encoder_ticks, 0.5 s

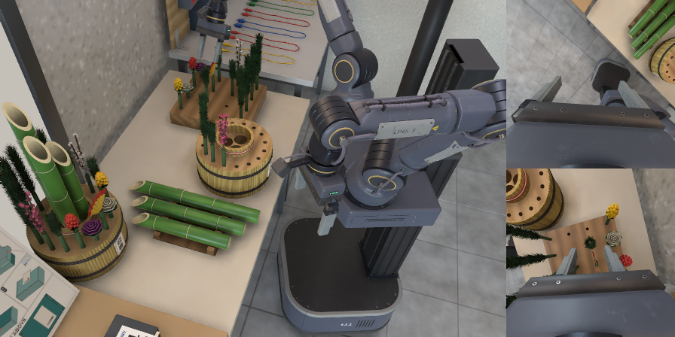R joints 49 34 31 75 -10 64 -83, 524 -405 243, 22 39 -90, 86 -50 0, 52. L joints -23 -15 -31 95 -28 92 5, 296 403 433, 3 1 -100, 26 -97 0, 110. Torso joints 526. Base. Camera 465 936 1142, -6 -67 -74, -100 5 3
2602,2439,2399,2903,1938,2775,1108,52,1782,1880,1692,3129,1732,3100,2101,110,526,0,0,2048

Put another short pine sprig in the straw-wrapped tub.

2576,2482,2380,2936,1912,2698,1128,52,1782,1880,1692,3129,1732,3100,2101,110,526,0,0,2048
